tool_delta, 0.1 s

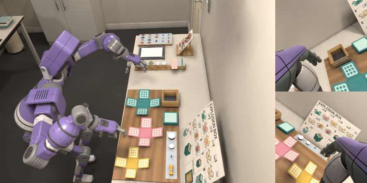R -222 1004 711, 1 100 6, 100 -1 -1, 96, tips 15 -12 123, 24 105 124, 6 106 125, -10 40 67. L -109 1015 1191, 0 100 0, -100 0 -4, 96, tips 15 12 123, 24 -105 124, 6 -106 125, -10 -40 66. Base. Camera 1269, -7 71 70, 100 10 0

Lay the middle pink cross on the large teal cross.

R490511511499505504500t500500500i499500500m500500500r500500500 L500500500t500500500i500500500m500500500r500500500
